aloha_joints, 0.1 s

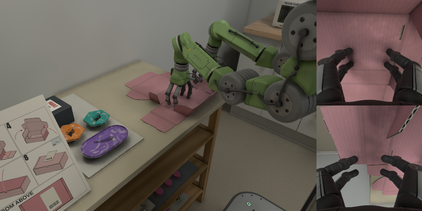R joints -3 -13 67 53 41 -117 -49, 552 -167 34, 20 4 -98, -3 100 3, 48, tips 19 -31 135, 18 33 136, -18 33 137, -18 -34 137. L joints -19 1 59 42 45 -127 -25, 528 45 17, 1 0 -100, -2 100 0, 76, tips 18 46 147, 18 -46 146, -18 -47 146, -18 46 147. Torso joints 692. Base. Camera -1 785 603, 54 -62 -57, -75 -67 1
[-0.325, 0.013, 1.038, 0.735, 0.788, -2.217, -0.434, 0.60, 0.018, 0.046, 0.147, 0.018, -0.046, 0.146, -0.018, -0.047, 0.146, -0.018, 0.046, 0.147, -0.052, -0.222, 1.163, 0.925, 0.712, -2.041, -0.853, 0.38, 0.019, -0.031, 0.135, 0.018, 0.033, 0.136, -0.018, 0.033, 0.137, -0.018, -0.034, 0.137, 0.692, 0.000, 0.000, 0.000]

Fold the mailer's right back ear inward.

[-0.322, 0.019, 1.005, 0.730, 0.774, -2.189, -0.452, 0.62, 0.018, 0.046, 0.147, 0.018, -0.048, 0.148, -0.018, -0.046, 0.147, -0.018, 0.046, 0.148, -0.043, 0.132, 1.009, 0.613, 0.771, -2.080, -0.839, 0.40, 0.019, -0.036, 0.136, 0.018, 0.032, 0.130, -0.018, 0.032, 0.131, -0.018, -0.032, 0.131, 0.691, 0.000, 0.000, 0.000]
